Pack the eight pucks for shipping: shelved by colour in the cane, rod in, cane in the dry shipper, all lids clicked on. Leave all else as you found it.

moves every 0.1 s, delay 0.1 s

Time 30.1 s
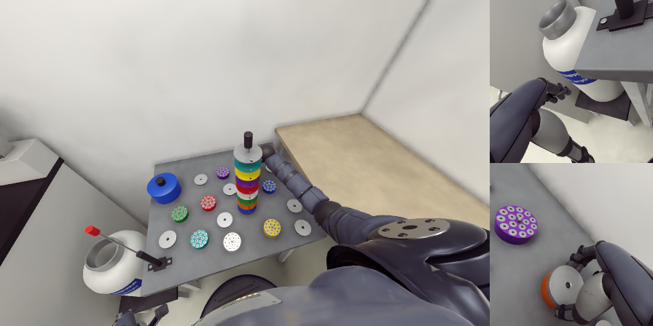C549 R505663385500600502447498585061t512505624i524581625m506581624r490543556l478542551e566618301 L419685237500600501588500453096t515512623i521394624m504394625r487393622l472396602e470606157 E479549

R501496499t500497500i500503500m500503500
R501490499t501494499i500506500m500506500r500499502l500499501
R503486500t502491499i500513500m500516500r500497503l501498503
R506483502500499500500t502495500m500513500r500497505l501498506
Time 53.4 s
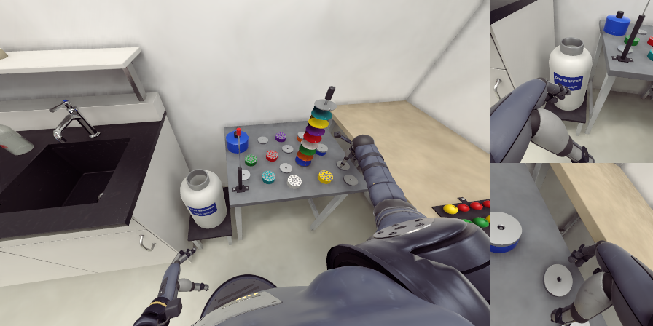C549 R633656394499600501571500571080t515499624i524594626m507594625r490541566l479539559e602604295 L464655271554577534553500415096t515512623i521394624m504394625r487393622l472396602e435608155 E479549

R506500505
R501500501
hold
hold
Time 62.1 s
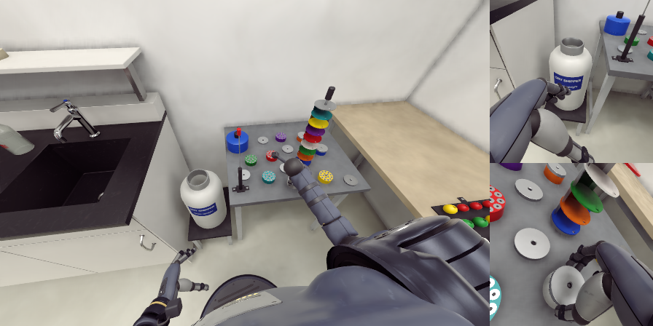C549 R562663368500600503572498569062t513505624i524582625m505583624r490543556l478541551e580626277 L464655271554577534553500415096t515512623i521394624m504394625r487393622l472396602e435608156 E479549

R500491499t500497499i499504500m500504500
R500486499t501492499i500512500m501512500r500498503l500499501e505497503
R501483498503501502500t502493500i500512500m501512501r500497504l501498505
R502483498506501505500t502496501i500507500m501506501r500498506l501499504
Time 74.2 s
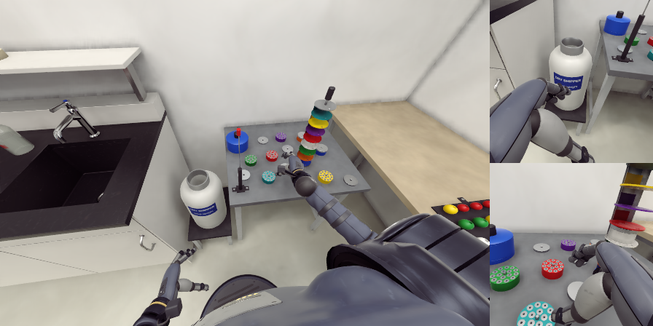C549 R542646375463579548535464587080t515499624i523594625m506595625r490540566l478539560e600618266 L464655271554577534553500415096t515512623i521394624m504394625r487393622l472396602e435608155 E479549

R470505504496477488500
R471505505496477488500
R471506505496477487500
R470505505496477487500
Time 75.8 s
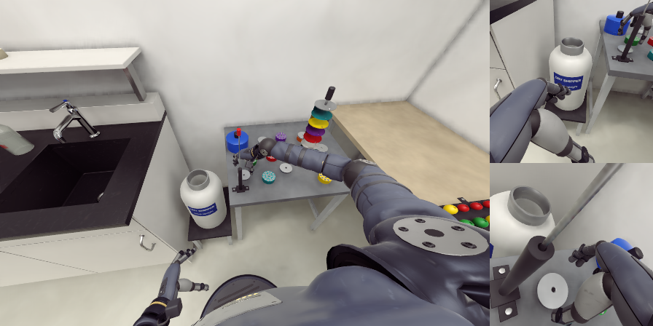C549 R499656378498600501419498559080t515499624i523594625m506595625r490540566l478539560e584592320 L464655271554577534553500415096t515512623i521394624m504394625r487393622l472396602e435608155 E479549

R500504500
R500509500
R500516499
R501520499501501500500
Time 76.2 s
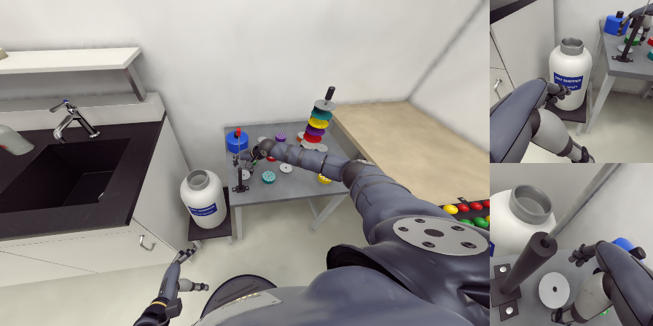C549 R499658378498600501419498559080t515499624i523594625m506595625r490540566l478539560e583593320 L464655271554577534553500415096t515512623i521394624m504394625r487393622l472396602e435608155 E479549

R501519499
R500515500
R500513500
R500512500
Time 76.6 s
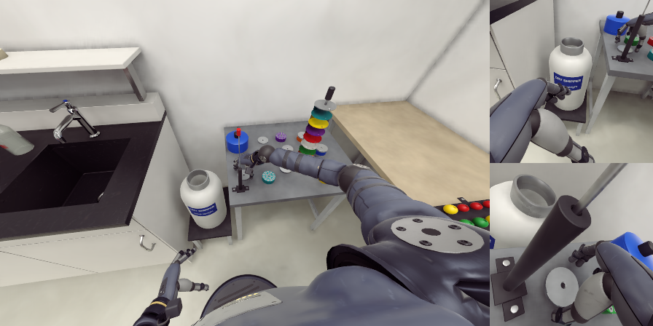C549 R499665378498600502420497559080t515499624i523594625m506595625r490540566l478539560e581596318 L464655271554577534553500415096t515512623i521394624m504394625r487393622l472396602e435608155 E479549

R500508500e497500502
R500505500t500504500i500496500m500496500
Rt500513500i500488500m500488500
Rm500488500
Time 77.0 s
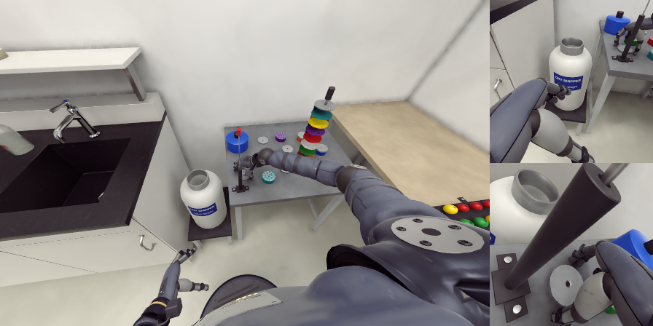C549 R499669378498600502420497559080t515499624i523594625m506594625r490540566l478539560e580596319 L464655271554577534553500415096t515512623i521394624m504394625r487393622l472396602e435608156 E479549

Rt500514500i500489500m500488500
Rt500513500i500490500m500489500
Rt500502500i501500500m501500500
Rt500510500i500498499m500498499r500500499l501500499
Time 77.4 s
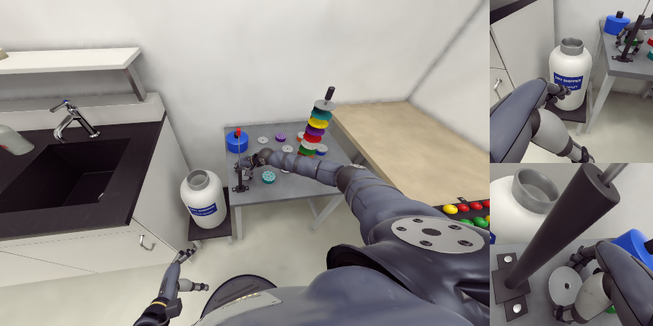C549 R499669378498600501420498559062t515504624i524581626m506581626r490540566l478539560e580596319 L464655271554577534553500415096t515512623i521394624m504394625r487393622l472396602e435608156 E479549

Rt501519499i499495499m500495498r500500497l501500497
R500503499t501524499i499491499m500491498
R500499500r500500497l501500497
R500492500t502524498i499490499m500489498r500500497l501500497
R499482500i499489499
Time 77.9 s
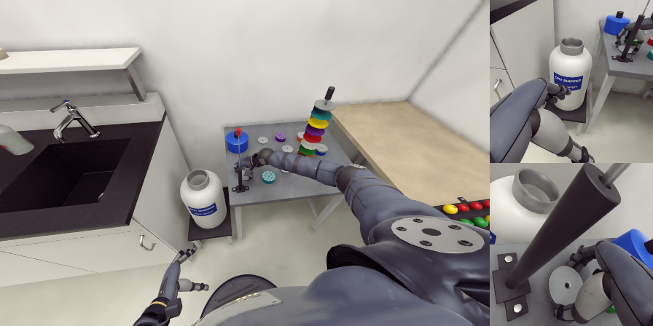C549 R499668378499600501420498559060t515507624i524581625m506582625r490540563l479539557e580596319 L464655271554577534553500415096t515512623i521394624m504394625r487393622l472396602e435608156 E479549

R501474501500500500500r500500497l500500498
R505475509497500502500r500501497l500500498
R509481520496500504500
R514488532496506503500t501523498r500501498l500501498
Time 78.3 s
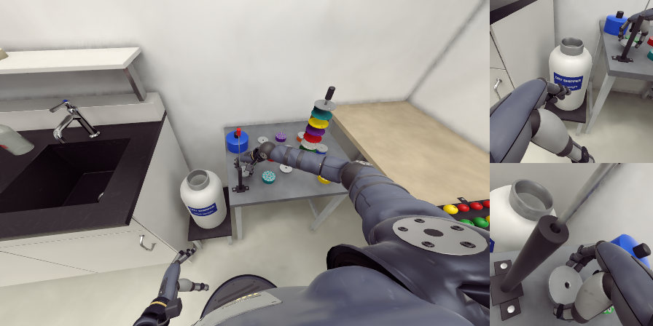C549 R499660380497600500420498559060t515507624i524581625m506582625r490540559l479539554e583593320 L464655271554577534553500415096t515512623i521394624m504394625r487393622l472396602e435608156 E479549

R516492540498514501500
R515493540501519498500
R512492534504521496500i498489499r500501499l500501499
R508493524504517497500
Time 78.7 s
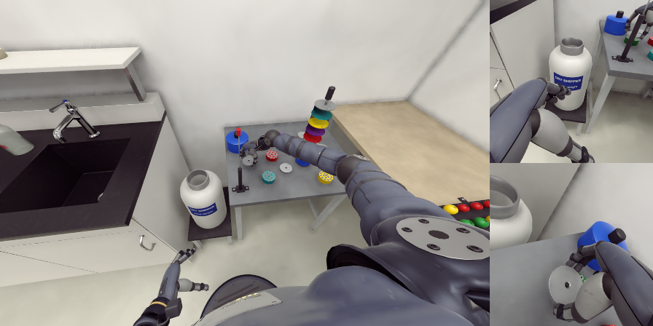C549 R505656395495600498431499572060t515507624i524581625m506582625r490541558l479540552e579590323 L464655271554577534553500415096t515512623i521394624m504394625r487393622l472396602e435608155 E479549

R505495515503510498500
R503498508501505499500r499501499l500501499
hold
hold
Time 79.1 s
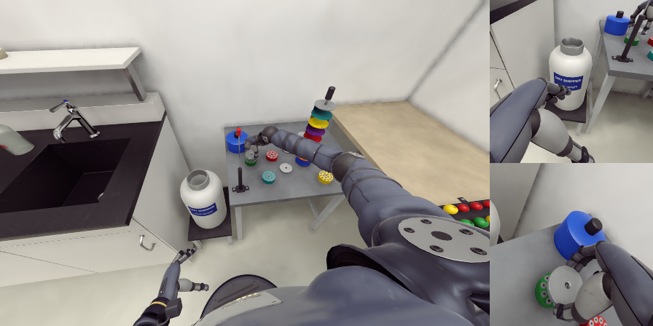C549 R508654403498600502445498583060t515507624i524581625m506582625r490542557l478541551e576589324 L464655271554577534553500415096t515512623i521394624m504394625r487393622l472396602e435608155 E479549

hold
hold
R500503500500500499500t501521498i499490499m500490498r500501500
R499507500t501518499i499491500m500491499
R498511500499500499500t500516499i499492500m500492499
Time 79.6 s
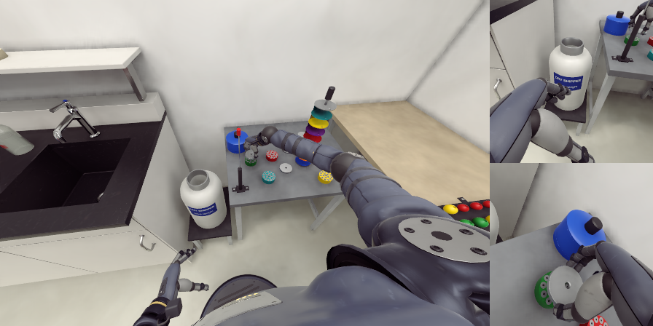C549 R508655403499600502445498583060t515507624i524582625m506582625r490543556l478542551e575590325 L464655271554577534553500415096t515512623i521394624m504394625r487393622l472396602e435608155 E479549

R499513500t500515499
R500512501499500500500t500514499i499492499
R500510500t501519499i499490499m501490498l501500501
R500510500t502537493i498481497m500482495r500500501l501499502
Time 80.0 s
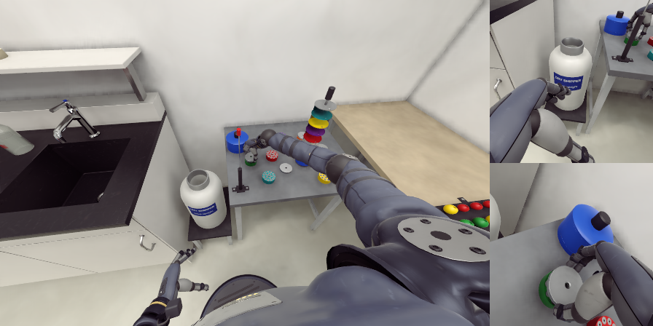C549 R508660403500600500445500583061t515506624i524581626m506582625r490543556l478542551e573591324 L464655271554577534553500415096t515512623i521394624m504394625r487393622l472396602e435608155 E479549

R500511500t505555483i498472494m500473492l501499501
R500511500t505558481i497471493m499472491
R500514499t505559480i497471493r500500499l500500499
R500516499t505558479
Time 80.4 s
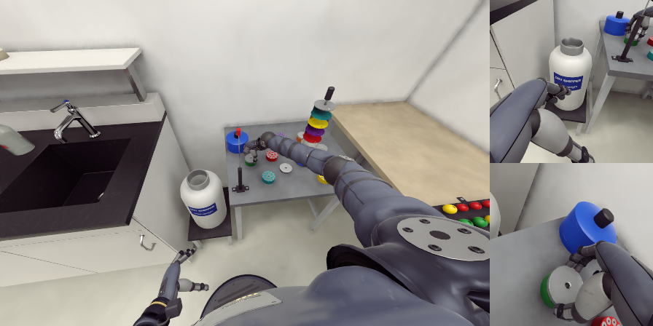C549 R507662404499600501445499583058t515507624i524580625m505580625r490543557l479541552e571593325 L464655272554577534553500415096t515512623i521394624m504394625r487393622l472396602e435608156 E479549

R501518499m500473491l500501499
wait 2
Rt506556482i497473494m501474492
Rt505554484i497475495m501476493
Rt503541492i498481497m501482496
R502512499t501515499i499494499m500493499e500499501
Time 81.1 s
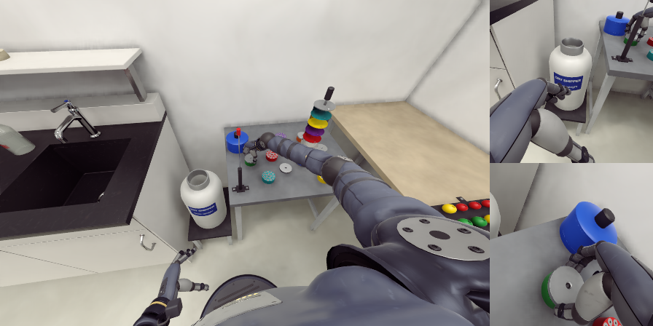C549 R507663404499600501445498584058t514507624i524579625m505580624r490543556l478542551e570593325 L464655272554577534553500415096t515512623i521394624m504394625r487393622l472396602e435608157 E479549

R502507499t500499500i500501500m499500500
R501504499t500498500i500502500m499502500
R501499499t500498499i500503500m500503500
R501491499t500497499i500504500m500504500
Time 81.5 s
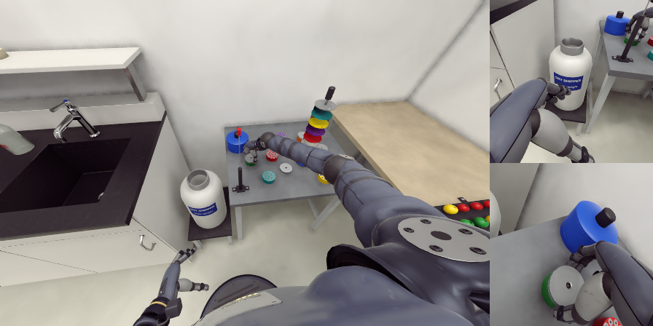C549 R508663403500600500445499583063t514504624i524581625m505582625r490543556l478542551e571592325 L464655271554577534553500415096t515512623i521394624m504394625r487393622l472396602e435608155 E479549

R501485499t500492499i499512500m501512500r500499502l500498503
R501482499500503503500t500493500i499513500m501513500r500498506l500499503
R502482500500506506500t501497501i499508500m501508501r500498506l501498506
R503489499499511510500t501501501i500502500r500500502l500499504
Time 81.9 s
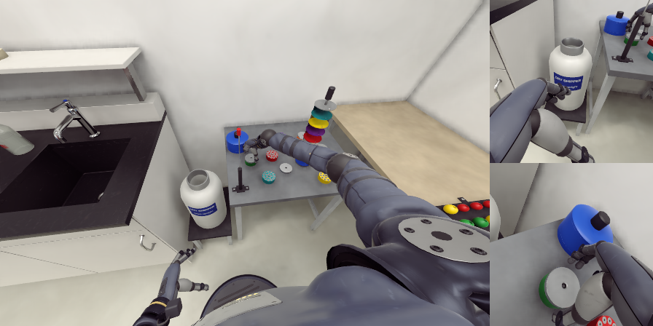C549 R508658403498600500446499584080t514497623i524593625m505593625r490541559l478541553e574590325 L464655271554577534553500415096t515512623i521394624m504394625r487393622l472396602e435608156 E479549

R505496498499517514500i500499500m501499500r500500502l500500503
R506501497499519517500r500500502l500500502
R506502498499520518500t500501500
R506502498499521519500r500500502
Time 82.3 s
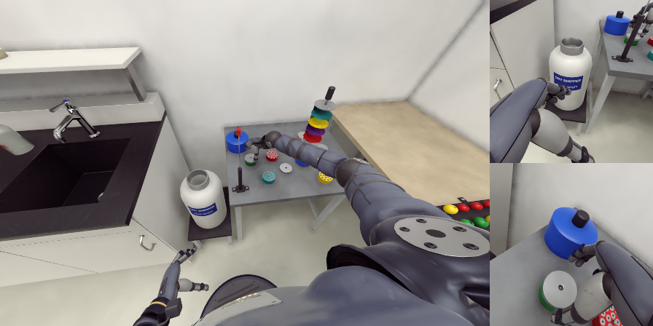C549 R509655402479598501467492594081t515498624i524594625m506594625r490541563l478540557e580593321 L464655271554577534553500415096t515512623i521394624m504394625r487393622l472396602e435608155 E479549

R505502497499521519500r500500502l501500501
R505503497499520518500
R504504496499520518500
R505504496499521518500l500499501
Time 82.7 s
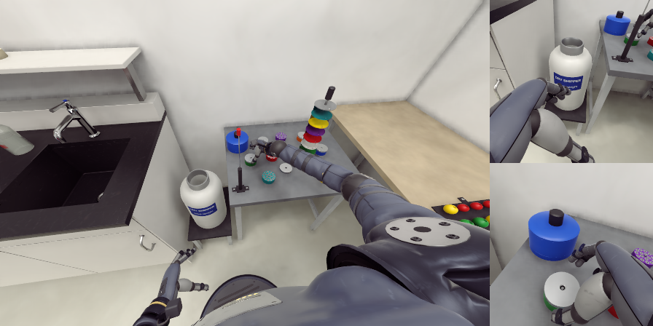C549 R510656402455589510500489599081t515499624i524594625m507594625r490541565l479540559e584601312 L464655271554577534553500415096t515512623i521394624m504394625r487393622l472396602e435608155 E479549

R504503496499521518500
R504503497499519517500
R503503497500517515500
R503502498500513511500
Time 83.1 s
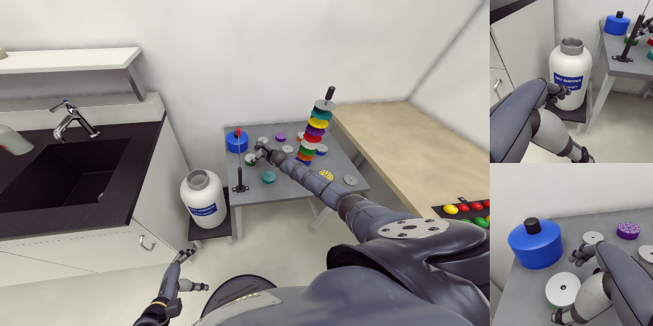C549 R512656401438575524531495595081t515499624i524594625m507594625r490541566l478539560e582613301 L464655271554577534553500415096t515512623i521394624m504394625r487393622l472396602e435608155 E479549

R502502499500508507500
R501501500500504503500
hold
hold
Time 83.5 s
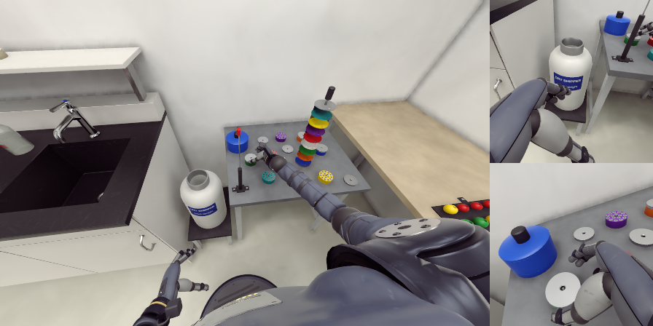C549 R513657400434567533544500590081t515499624i524594625m507594625r490541566l478539560e578618295 L464655271554577534553500415096t515512623i521394624m504394625r487393622l472396602e435608155 E479549

hold
R498505500
R496510501e496500503
R495515502e493500503
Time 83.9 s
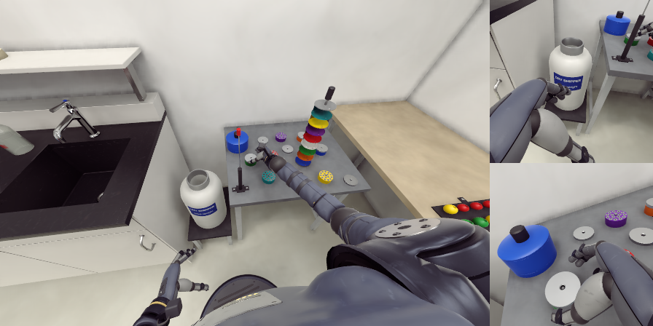C549 R512658400434567533545500589081t515499624i524594625m507594625r490541566l478539560e577618295 L464655271554577534553500415096t515512623i521394624m504394625r487393622l472396602e435608155 E479549

R495518503e489502503
R495517503e488503502
R496513502e490503501
R497509501e493502501
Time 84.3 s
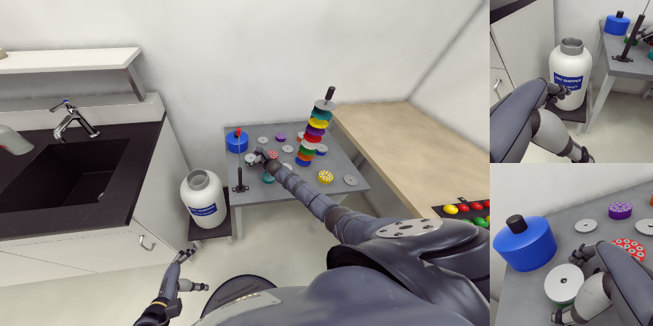C549 R510665402434567533544500590081t515499624i524594625m507594625r490541566l478539560e574619297 L464655271554577534553500415096t515512623i521394624m504394625r487393622l472396602e435608155 E479549

R499505501e496501501
R499502501e498500500
Re499500500
hold
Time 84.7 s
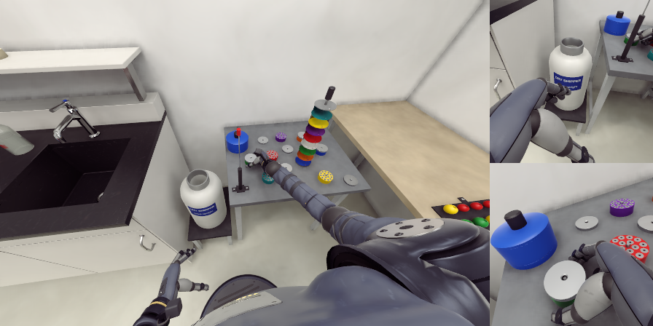C549 R509667402434567533545500590081t515499624i524594625m507594625r490541566l478539560e571620297 L464655271554577534553500415096t515512623i521394624m504394625r487393622l472396602e435608155 E479549

Rt500506500i500496500m500495500
Rt500514500i500488500m500488500
Rt500514500i500488500m500488500
Rt500513500i500488500m500488500
Rt500504500i500499500m500499500
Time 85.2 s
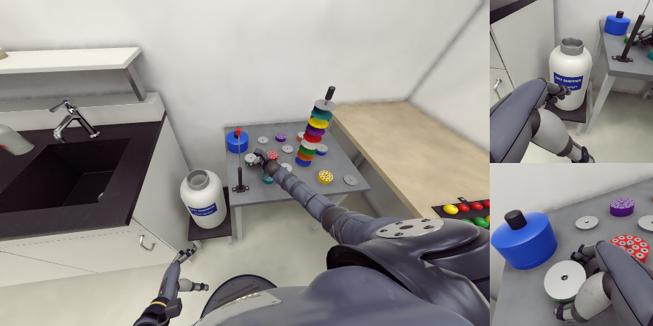C549 R509667402434567533545500590063t515508624i524585625m507585625r490541566l478539560e571620297 L464655271554577534553500415096t515512623i521394624m504394625r487393622l472396602e435608155 E479549

Rt500513500i500496500m500496499r500500498l501501498
Rt501523498i499492500m499492499r500500497
Rt501525497i499489499m499489498l501500497
R500499500t501525497i499487499m500488498r500500497l501500497
R500494500m500487498r500500497
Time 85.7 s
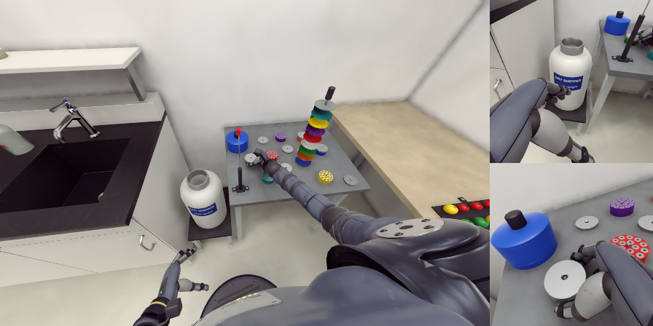C549 R509667402434567533545500590060t515510624i524585625m506585625r490541563l479539557e571620297 L464655271554577534553500415096t515512623i521394624m504394625r487393622l472396602e435608155 E479549

R501488499l500500498
R504479498500501501500t503524497r500500497l500500498
R510474496500503501500
R521475492500507500500m500488498r500501497l500501498
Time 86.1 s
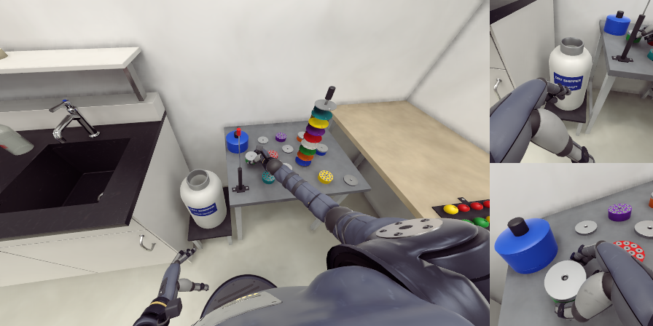C549 R510661401434567534546500589060t514510625i524585625m506585625r490540559l479539554e574619296 L464655271554577534553500415096t515512623i521394624m504394625r487393622l472396602e435608155 E479549

R532481486500512500500
R542485482500516500500
R547488479500518500500r500501498l500501498
R550489479500519500500
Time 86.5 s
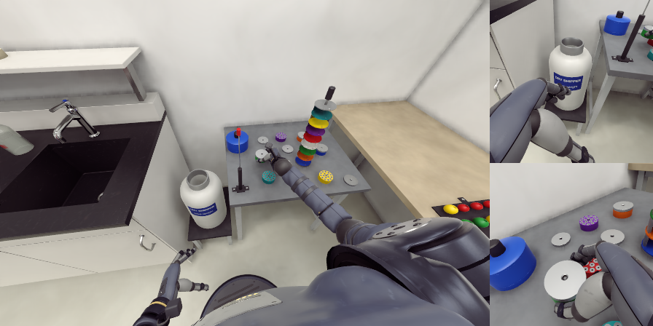C549 R526653396442567546562500579060t515509625i524585625m506585625r490541557l479540553e580621288 L464655271554577534553500415096t515512623i521394624m504394625r487393622l472396602e435608155 E479549

R550490479500519500500e512505470
R550490479500519500500r499501499e512503473
R550490479500519500500e509502474
R550490479500519500500e506502475
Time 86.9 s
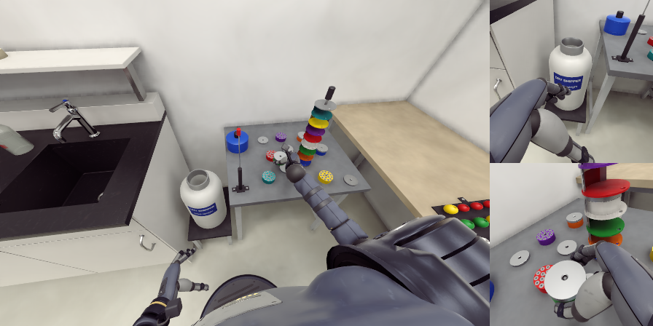C549 R548649388457567560581501558060t515509625i524585625m506585625r490542556l478541551e586624275 L464655271554577534553500415096t515512623i521394624m504394625r487393622l472396602e435608155 E479549

R549490479500519500500e505501478
R549491479500519500500e504501480
R549491480500519500500e503501483
R545491485500518499500e501501489
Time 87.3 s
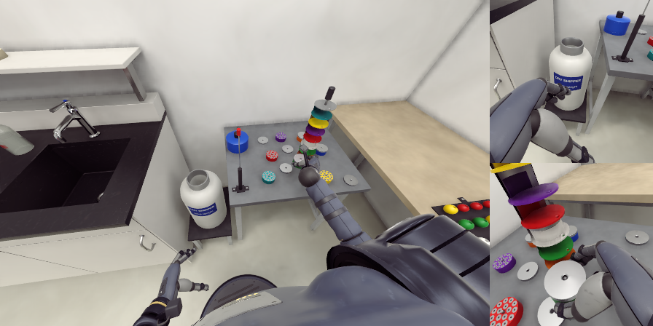C549 R570645379475567569594501534060t515509625i524585625m506585625r490542556l478541551e589624265 L464655271554577534553500415096t515512623i521394624m504394625r487393622l472396602e435608155 E479549

R537492491500515499500e500500496
R524495501500510500500
R513497510500506500500
R504498514
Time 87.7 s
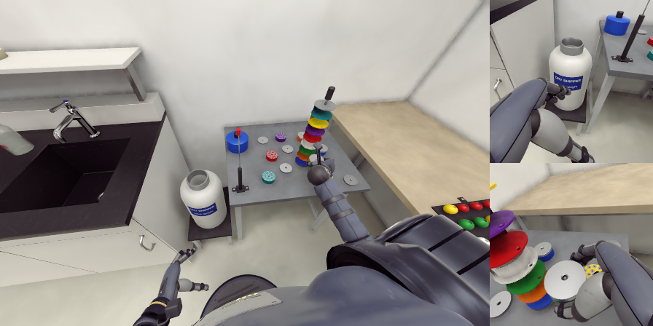C549 R584642378488567573599500516060t515509625i524585625m506585625r490542556l478541551e589624262 L464655271554577534553500415096t515512623i521394624m504394625r487393622l472396602e435608155 E479549

R500499512
R499499506
hold
hold
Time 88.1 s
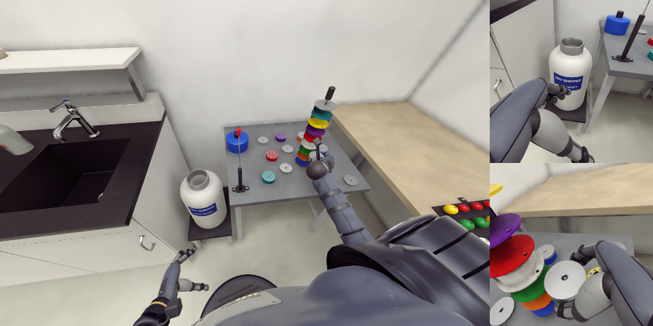C549 R585642382489567573599500514060t515509625i524585625m506585625r490542556l478541551e588625267 L464655271554577534553500415096t515512623i521394624m504394625r487393622l472396602e435608155 E479549

hold
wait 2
R499499500500501500500
R499499502
R498500504
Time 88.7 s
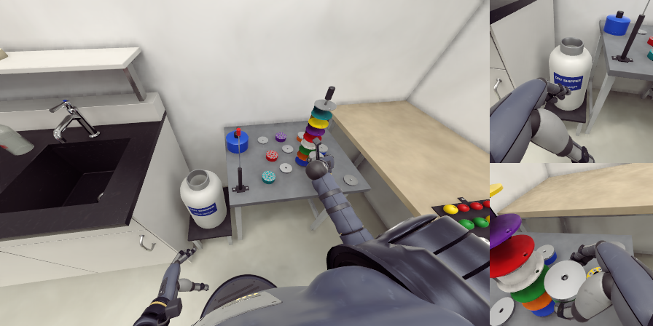C549 R585642382490567573599500513060t515509625i524585625m506585625r490542556l478541551e587625267 L464655271554577534553500415096t515512623i521394624m504394625r487393622l472396602e435608155 E479549

R498500509
R498499513
R498498517e498497517
R497498520
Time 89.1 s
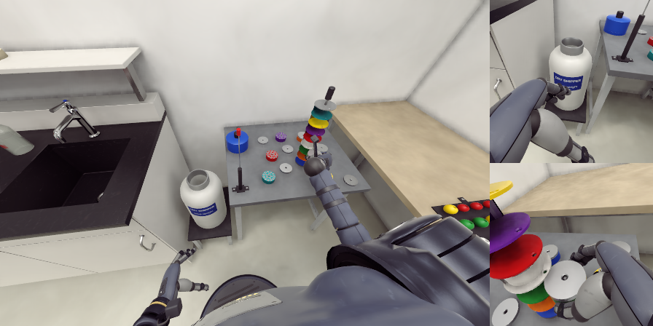C549 R584642386490568573599500513060t515509625i524585625m506585625r490542556l478541551e586625271 L464655271554577534553500415096t515512623i521394624m504394625r487393622l472396602e435608155 E479549

R498499520
R498500517
R498500511
R499500506t502519498i499491500m500491499
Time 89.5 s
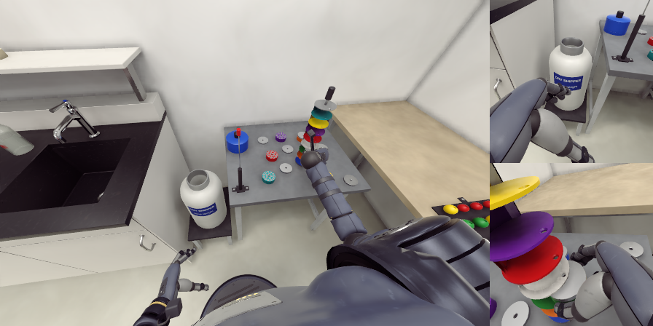C549 R583642395490568573599500513060t515509625i524585625m506585625r490542556l478541551e583624278 L464655271554577534553500415096t515512623i521394624m504394625r487393622l472396602e435608155 E479549

R499500503t501506500i500497500m500497500
Rt500499500i500501500m500501500
R500500500t500498500i500502500m500502500
Rt500497500i500503500m500503500
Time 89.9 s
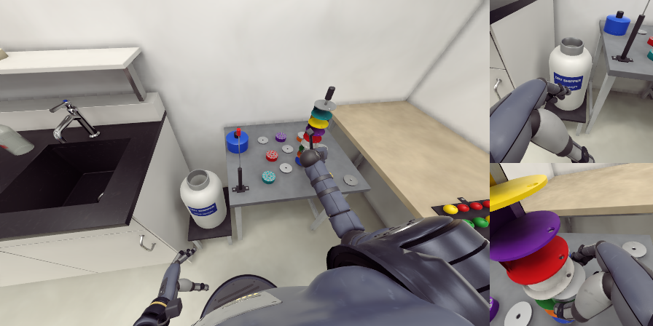C549 R582642396490567573599500513064t515507625i524586625m506586625r490542556l478541551e582624280 L464655271554577534553500415096t515512623i521394624m504394625r487393622l472396602e435608155 E479549

Ri500503500m500503500
Rt500498500i500502500m500502500
Rr500500503l500500502
R500501499r500499504l500499503
R501501493502500500500r500498507l501498506
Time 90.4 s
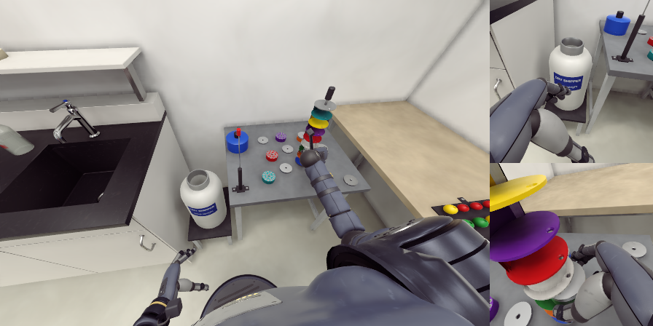C549 R583642396490567573599500513069t515505625i524589626m506589625r490542557l478541552e582624280 L464655271554577534553500415096t515512623i521394624m504394625r487393622l472396602e435608155 E479549

R502500487504500500500t500504500i500496500m500496500r500498508l501498507
R503500483506500501500t500511500i500489500m500488500
R504501483508500501500t500511500i500489500e507503476
R503501487508500501500t500501500i500499500m500499500
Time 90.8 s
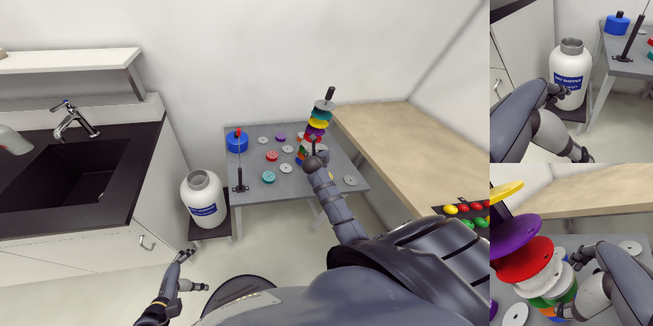C549 R584643390489562578599500513056t515511625i524582626m506581625r490540565l479539559e584625274 L464655271554577534553500415096t515512623i521394624m504394625r487393622l472396602e435608155 E479549

R502501492508500501500t501509499i500496499m500496499r500500499l500500499
R500501496506500501500t500503500i500497500m500498500r500500501l501500500
R500501498504500500500
R500500501t500506499i500495500m500496499r500500499l501500500
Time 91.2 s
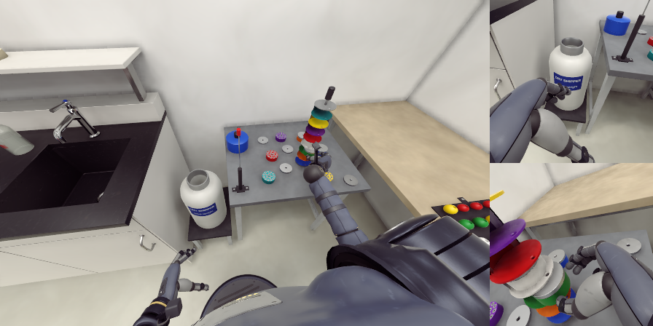C549 R584642388489554583599500514044t515518624i524577625m506577625r490540566l479539559e585626267 L464655271554577534553500415096t515512623i521394624m504394625r487393622l472396602e435608155 E479549

R500500504t500499500i500499500m500499500r500501500
R499500509t500499500i500501500r500501500
R498500512i500502500r500500501l500500501
R498500513m500501500
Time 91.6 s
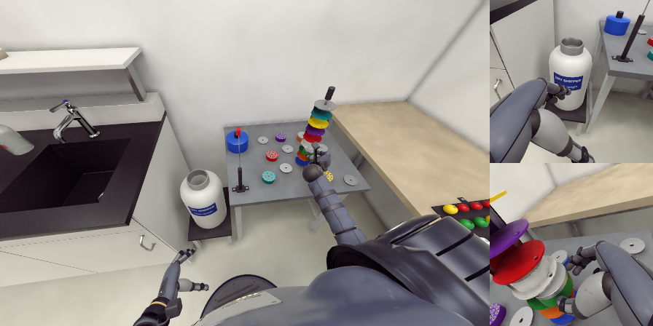C549 R584643390489553584599500514043t515518624i524576625m506575625r490541566l479539559e584626268 L464655271554577534553500415096t515512623i521394624m504394625r487393622l472396602e435608156 E479549

R498499513t500499500
R499500512
R499500509
R499500506
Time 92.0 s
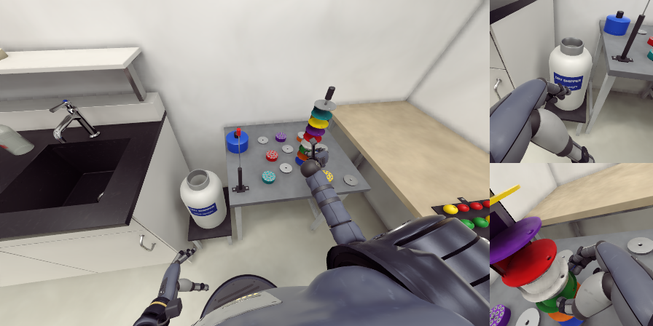C549 R583643395489553584599500513045t515517624i524576625m506576625r490540566l479539560e582626273 L464655271554577534553500415096t515512623i521394624m504394625r487393622l472396602e435608155 E479549

R499500504
hold
hold
Rt501501500
Rt500501500
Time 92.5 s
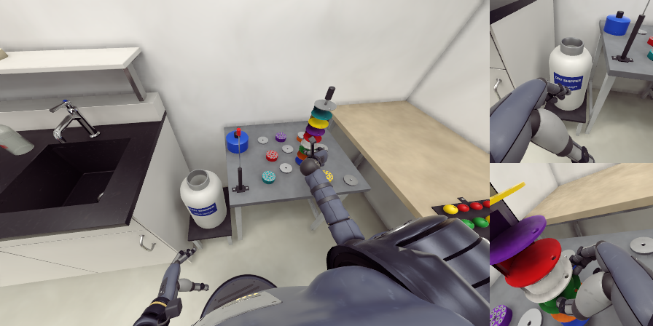C549 R583643397489553584599500514045t515517624i524576625m506576625r490540566l479539560e581626275 L464655271554577534553500415096t515512623i521394624m504394625r487393622l472396602e435608155 E479549

R500500499e504499500
R501500494
R503500488
R508500481497500500500
R514502477493499499500t500496500i500504500m500504500
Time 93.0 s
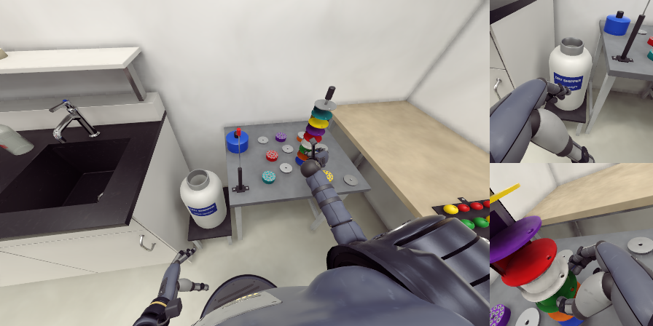C549 R584642394489553584599500514044t515517624i524576625m506576625r490540566l479539560e583626272 L464655271554577534553500415096t515512623i521394624m504394625r487393622l472396602e435608155 E479549

R527504479487499497500t500487500i500513500m500513500e527489490
R537507484480498496500t500482500i500517500m500517500e534482500
R543509487476498495500t500486500e535478507
R544510488475498495500e532477511
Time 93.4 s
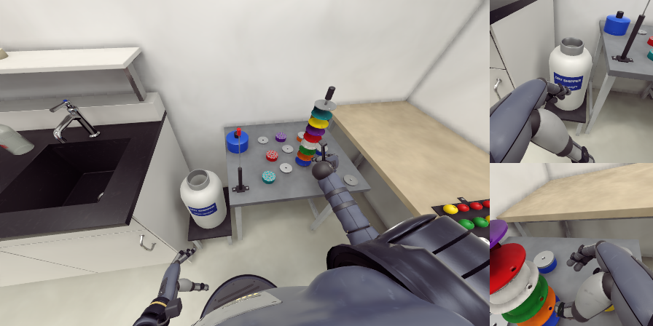C549 R595645385490568572599499515067t515506625i524588626m506588625r490540566l479539560e593621269 L464655271554577534553500415096t515512623i521394624m504394625r487393622l472396602e435608156 E479549

R544510488474498495500e529476513
R544509488474498495500m500501500
R545509488475498495500
R544510489475498496500
